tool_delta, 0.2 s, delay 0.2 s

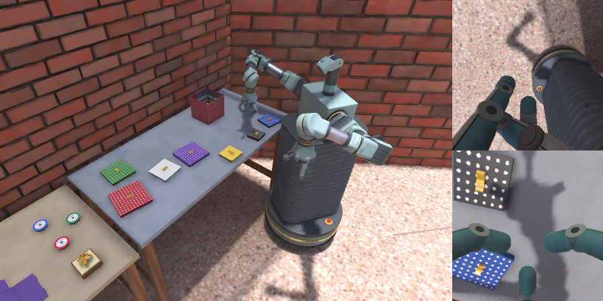R 133 985 1542, -1 100 1, -62 -2 79, 35, tips 0 -26 132, 22 13 132, -22 13 132. L 300 851 880, 0 100 0, -87 0 49, 32, tips 0 -34 130, 16 -14 157, -15 -7 155. Base. Camera 1936, 0 64 77, 100 1 0

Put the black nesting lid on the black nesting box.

R507420557502501468499t500500500i500500500m500500500 L501499500500500500501t500500500i500500500m500500500 B500500500
